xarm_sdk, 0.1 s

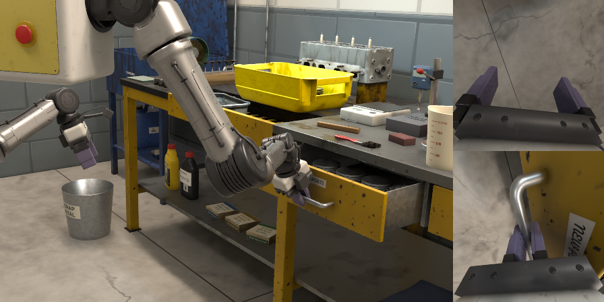R 458 -493 686, 40 -31 -86, 70 -51 50, 12. L 354 90 762, 15 -36 -92, -88 -47 4, 94. Base. Camera -987 -733 1213, 92 29 -27, 31 -95 2
right.set_servo_cartesian([458.1, -493.0, 685.7, 149.7, 0.4, 53.4])
right.set_gripper_position(108)
left.set_servo_cartesian([353.5, 90.3, 762.5, 177.7, -22.6, -60.9])
left.set_gripper_position(850)
base.move(0.0, 0.0, 0.0)

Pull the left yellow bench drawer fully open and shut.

right.set_servo_cartesian([492.0, -518.2, 688.5, 148.2, 0.1, 52.9])
right.set_gripper_position(1)
left.set_servo_cartesian([357.4, 88.3, 763.4, 177.8, -22.8, -60.9])
base.move(0.1, 0.0, 0.0)
